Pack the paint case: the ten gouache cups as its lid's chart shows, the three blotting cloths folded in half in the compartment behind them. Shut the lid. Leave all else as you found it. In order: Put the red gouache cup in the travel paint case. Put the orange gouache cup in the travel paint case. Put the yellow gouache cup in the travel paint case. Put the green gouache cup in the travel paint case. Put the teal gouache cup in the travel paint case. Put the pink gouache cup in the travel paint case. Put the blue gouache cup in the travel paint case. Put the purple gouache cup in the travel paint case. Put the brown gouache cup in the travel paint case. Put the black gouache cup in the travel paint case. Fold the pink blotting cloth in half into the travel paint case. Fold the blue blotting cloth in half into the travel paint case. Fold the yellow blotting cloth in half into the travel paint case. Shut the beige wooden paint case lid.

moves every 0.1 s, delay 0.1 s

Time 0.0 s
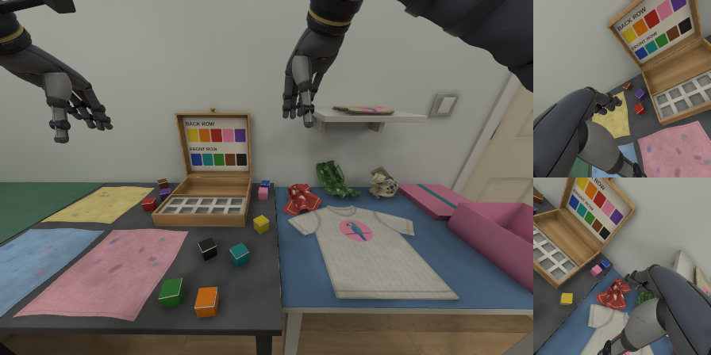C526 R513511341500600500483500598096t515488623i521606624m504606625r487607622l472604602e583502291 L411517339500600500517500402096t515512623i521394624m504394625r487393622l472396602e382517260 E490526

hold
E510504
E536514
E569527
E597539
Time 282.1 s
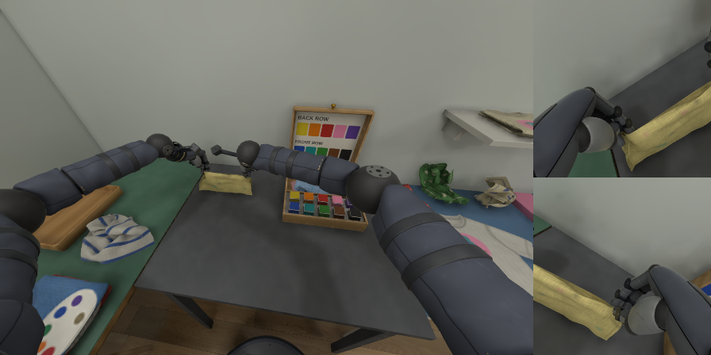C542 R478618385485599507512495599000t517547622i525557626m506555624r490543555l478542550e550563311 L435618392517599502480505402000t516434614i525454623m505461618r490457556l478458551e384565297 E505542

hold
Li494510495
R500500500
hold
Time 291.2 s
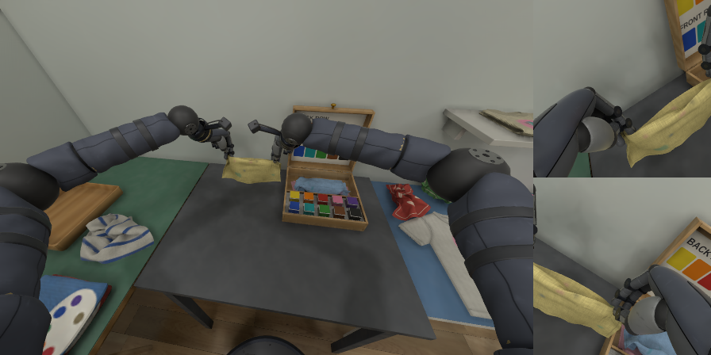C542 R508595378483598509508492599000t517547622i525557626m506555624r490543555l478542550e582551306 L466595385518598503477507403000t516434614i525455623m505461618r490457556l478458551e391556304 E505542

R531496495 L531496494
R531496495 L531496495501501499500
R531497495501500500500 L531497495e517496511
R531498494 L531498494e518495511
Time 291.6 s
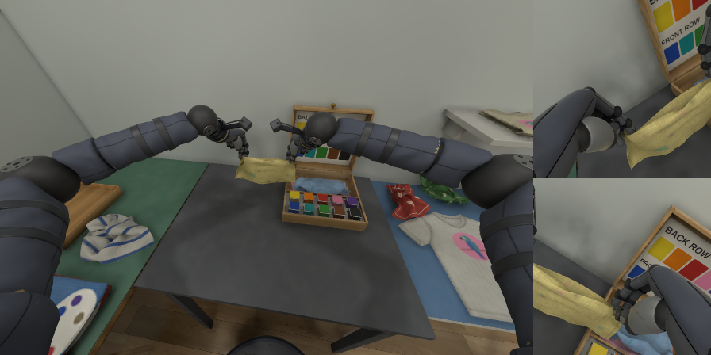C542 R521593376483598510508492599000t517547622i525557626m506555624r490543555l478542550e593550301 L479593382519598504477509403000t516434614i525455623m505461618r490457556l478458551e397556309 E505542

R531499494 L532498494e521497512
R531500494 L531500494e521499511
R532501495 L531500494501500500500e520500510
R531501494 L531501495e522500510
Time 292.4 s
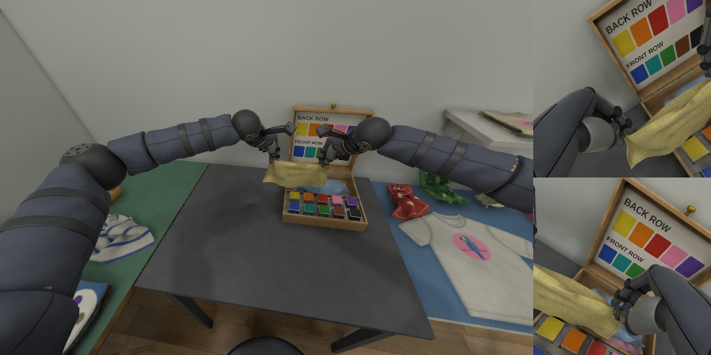C542 R550594371483598510508491599000t517547622i525557626m506555624r490543555l478542550e615552284 L508594377519598505476509403000t516434614i525455623m505461618r490457556l478458551e418555319 E505542

R531501494 L531501495501500500500e524499506
R531501494 L531501494e526500506
R531501494 L530501494e527501505
R529501495 L529501494e525498503
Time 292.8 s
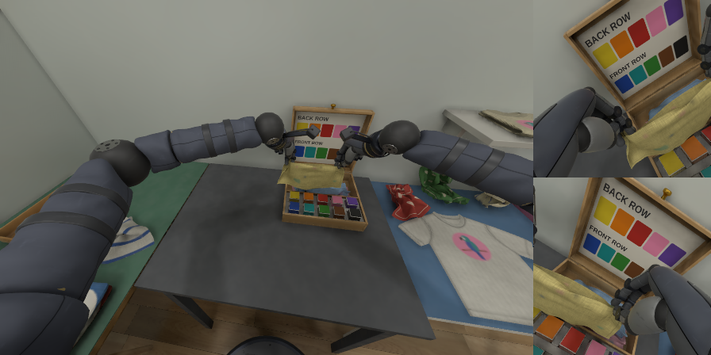C542 R562594369483598511508490599000t517547622i525557626m506555624r490543555l478542550e620552278 L520594375519598505476510403000t516434614i525455623m505461618r490457556l478458551e427555321 E505542

R524501496 L525501496
R520501497 L520500497
R513501497 L513501497
R508500498 L507500498
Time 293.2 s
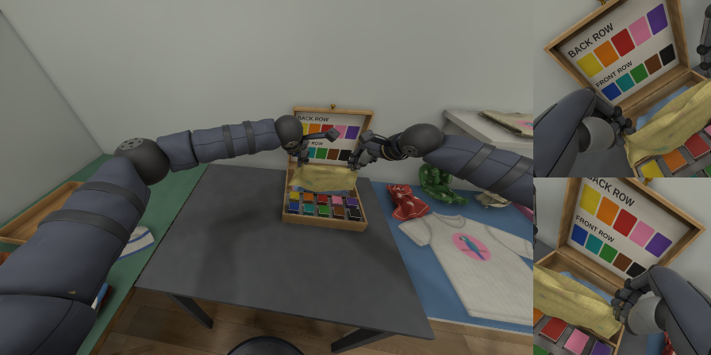C542 R572595367483598511508490599000t517547622i525557626m506555624r490543555l478542550e625553270 L530595373519598506476510403000t516434614i525455623m505461618r490457556l478458551e438554322 E505542

L503500499
hold
hold
R500500500501500500500
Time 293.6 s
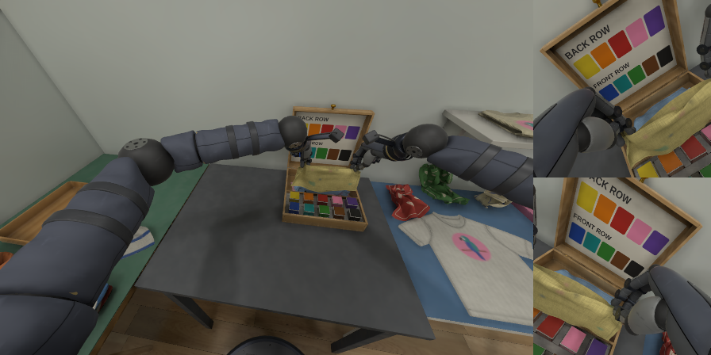C542 R573595366483598511508490599000t517547622i525557626m506555624r490543555l478542550e625553270 L531595373519598506476510403000t516434614i525455623m505461618r490457556l478458551e439554322 E505542

hold
hold
R500500498 L499500498
R500501495 L499501495
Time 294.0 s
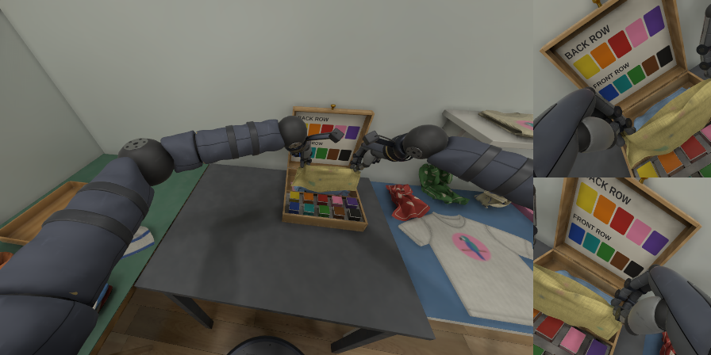C542 R573595366483598512508489599000t517547622i525557626m506555624r490543555l478542550e626553270 L531595373519598506476510403000t516434614i525455623m505461618r490457556l478458551e439554322 E505542

R500502491 L499503491
R500503488 L499504488
R500505486500501500500 L499504487
R500506486 L499505487
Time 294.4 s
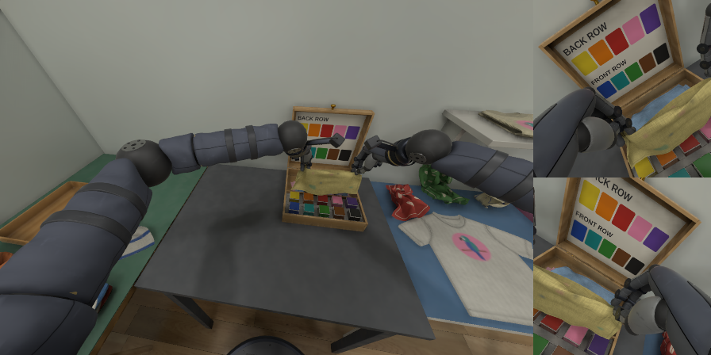C542 R573596362483598512509489599000t517547622i525557626m506555624r490543555l478542550e627554267 L531596369519598506476510403000t516434614i525455623m505461618r490457556l478458551e437555322 E505542

R500508489 L499508490
R500510494 L500511493501500500500
R500512500500501500500 L501512499
R501513504 L501512504
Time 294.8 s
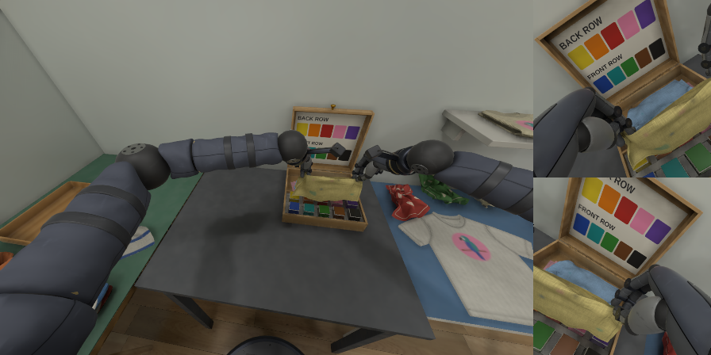C542 R573601359483598513510489599000t517547622i525557626m506555624r490543555l478542550e629556264 L531601365519598507477511403000t516434614i525455623m505461618r490457556l478458551e436558322 E505542

R501512506501500500500 L501512507501500500500
R501511507502500500500 L501511508
R501509509502500499500 L501509509502500499500
R502508511502500499500 L501508510e502503500
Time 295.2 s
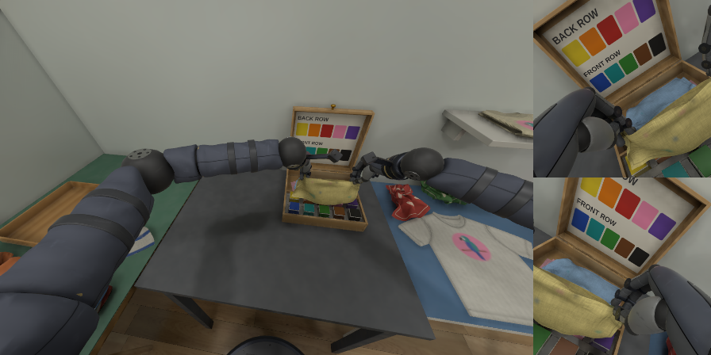C542 R574605361484598514510487599000t517547622i525557626m506555624r490543555l478542550e628557265 L532605368519598508477512404000t516434614i525455623m505461618r490457556l478458551e437560322 E505542

R502508512502500500500 L501508511502500499500e502502500
R502507512502500500500 L501507512503500499500
R502506512503500500500 L502507512
R501507511503500500500 L501507512502500500500
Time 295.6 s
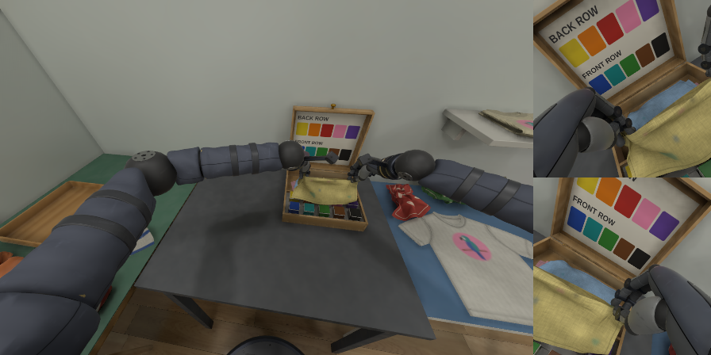C542 R575608367484597518510484598000t517547622i525557626m506555624r490543555l478542550e626559268 L532608374521597511477516404000t516434614i525455623m505461618r490457556l478458551e438562322 E505542

R501507511502500500500 L502507511502500500500
R502507512502500499500 L502507511502500499500
R502506512503500499500 L501506512503500499500
R501507511503500500500 L501507512503500499500
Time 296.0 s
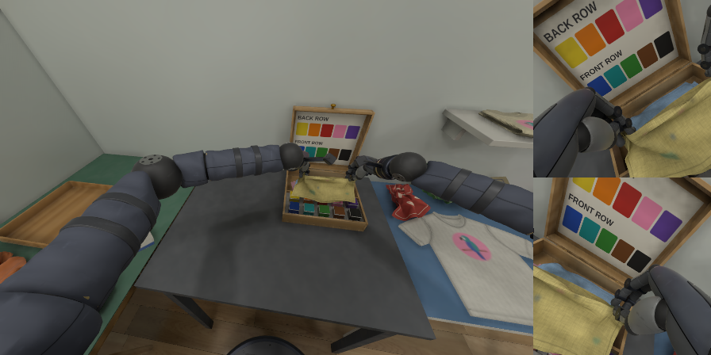C542 R576611372485597520509481598000t517547622i525557626m506555624r490543555l478542550e625560270 L533611378521597514477519405000t516434614i525455623m505461618r490457556l478458551e440564322 E505542

R501507511503500500500 L502507511503500499500
R502506512503500500500 L501506511503500500500
R502506511503500500500 L502506511503500499500
R502506511503500499500 L501506511503500499500
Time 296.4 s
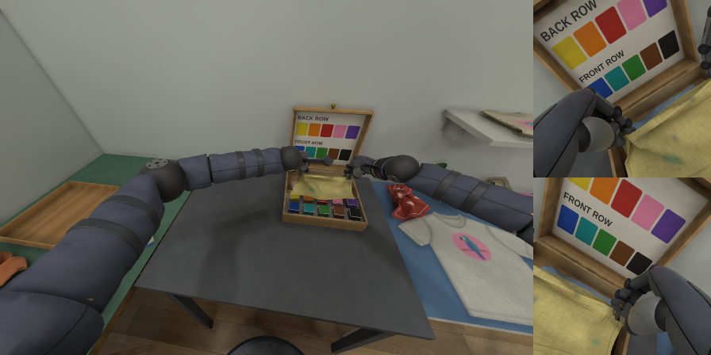C542 R576614377485596524509477597000t517547622i525557626m506555624r490543555l478542550e623563273 L534614384522596518477523405000t516434614i525455623m505461618r490457556l478458551e442566321 E505542

R502506511503500499500 L501506511503500499500
R501505511504500500500 L501506511504500499500e505502500
R501506511504501500500 L502506511504500499500
R502507510503501500500 L502505511503500499500
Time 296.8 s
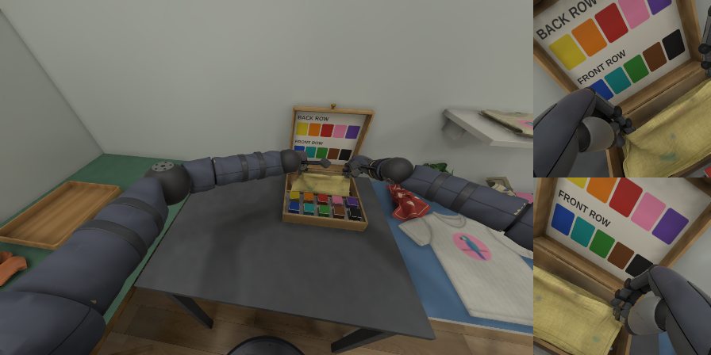C542 R577616382485595529509472596000t517547622i525557626m506555624r490543555l478542550e622565275 L535617389524595523477528407000t516434614i525455623m505461618r490457556l478458551e444568321 E505542

R502506511503500500500 L501506510503500499500
R501506511504500499500 L501506510504500499500
R501506510504500499500 L501507510504500499500
R502506509504500500500 L501507509503500500500
